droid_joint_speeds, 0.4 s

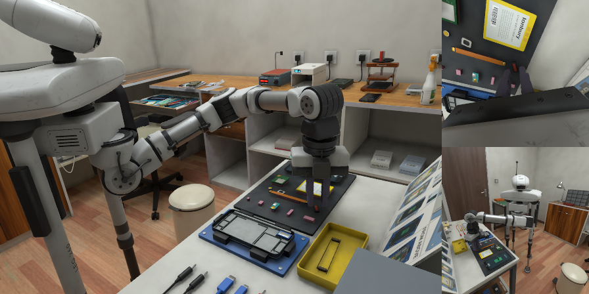R joints -33 109 80 90 70 100 33, 743 -139 35, 0 0 -100, 100 -7 0, 18. Torso joints 380. Base. Camera 601 -732 419, -9 92 -38, 99 7 -9

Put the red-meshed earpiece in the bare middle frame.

[-0.01, -0.02, 0.02, 0.03, 0.02, -0.03, -0.03, 0.83, 0.000, 0.000, 0.000, 0.000]
